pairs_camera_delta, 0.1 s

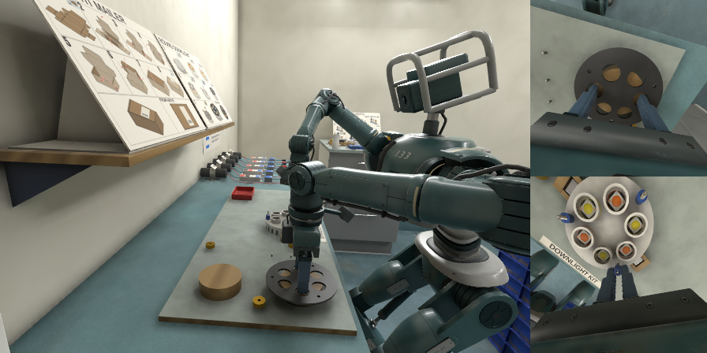R 106 101 929, -3 97 25, -84 -16 52, 12. L 75 205 573, -3 97 25, -5 24 -97, 70. Base. Camera 392, 3 -97 -25

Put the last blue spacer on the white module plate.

R: position x=+0 y=+11 z=+3 rotation rx=+0.0 ry=+0.1 rz=+0.0 grip=-3 | L: position x=+0 y=-1 z=+0 | base forward=+0 left=+0 turn_left=+0.0
